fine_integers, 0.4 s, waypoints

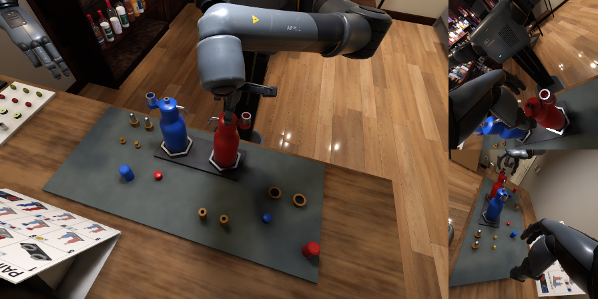R 531 -430 308, 0 0 -100, 51 86 0, 68, tips 17 4 123, 27 89 125, 6 89 124, -13 40 67. L 511 58 283, 1 -1 -100, 98 19 1, 66, tips 17 -5 124, 27 -88 125, 6 -88 125, -13 -41 66. Base. Camera 910 147 704, -54 -13 -83, -28 96 4
53134,-43034,30770,8284,30266,34,6804,1665,447,12315,2741,8902,12486,560,8900,12448,-1309,4005,6672,51057,5845,28296,19863,24164,-15,6635,1684,-526,12367,2734,-8822,12471,560,-8801,12476,-1313,-4052,6649,0,0,0

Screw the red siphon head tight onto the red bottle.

53127,-42994,30755,8286,30266,27,6784,1678,459,12317,2749,8885,12486,560,8918,12450,-1307,4004,6748,50929,5849,28674,12197,28847,20,6632,1671,-498,12368,2754,-8872,12468,560,-8853,12478,-1335,-4064,6600,2,-1,5
